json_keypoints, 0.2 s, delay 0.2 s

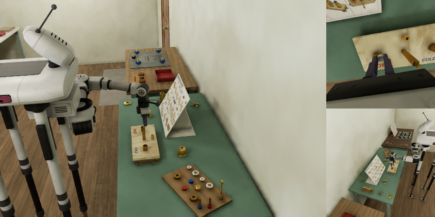R 556 274 110, 0 0 -100, 7 -100 0, 18. Base. Camera 508 -1268 1027, 9 88 -47, 99 -12 -3
{"arm": {"points": [556.3, 274.2, 230.2, 554.6, 292.6, 110.2, 557.3, 255.1, 110.2]}, "base": [0.0, 0.0, 0.000]}

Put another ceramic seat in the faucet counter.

{"arm": {"points": [540.9, 293.3, 220.4, 538.7, 308.0, 100.5, 540.9, 279.5, 100.4]}, "base": [0.1, 0.0, 0.000]}
